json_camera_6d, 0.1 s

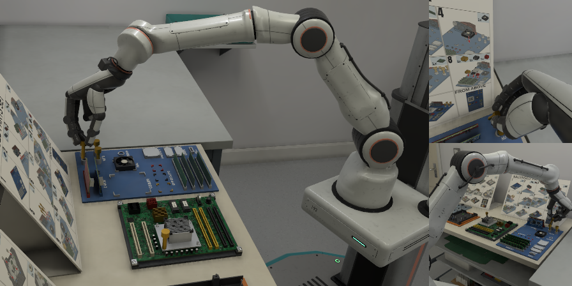R -334 -12 1384, -9 98 20, -89 -17 42, 6, tips 22 53 176, 34 82 178, 8 79 178, -14 61 79, -31 60 72. Base. Camera 791, 11 -86 -49
{"arm": {"position": [-0.334, -0.012, 1.384], "rotation": [-0.440, 0.140, -0.887, -0.894, -0.166, 0.417], "gripper": 0.006, "thumb": [0.022, 0.053, 0.176], "index": [0.034, 0.082, 0.178], "middle": [0.008, 0.079, 0.178], "ring": [-0.014, 0.061, 0.079], "little": [-0.031, 0.060, 0.072]}, "base": [0.000, 0.000, 0.000]}

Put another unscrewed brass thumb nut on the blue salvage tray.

{"arm": {"position": [-0.334, -0.012, 1.383], "rotation": [-0.440, 0.142, -0.887, -0.894, -0.167, 0.416], "gripper": 0.000, "thumb": [0.023, 0.065, 0.173], "index": [0.032, 0.074, 0.176], "middle": [0.008, 0.073, 0.176], "ring": [-0.015, 0.062, 0.079], "little": [-0.030, 0.059, 0.072]}, "base": [0.000, 0.000, 0.000]}
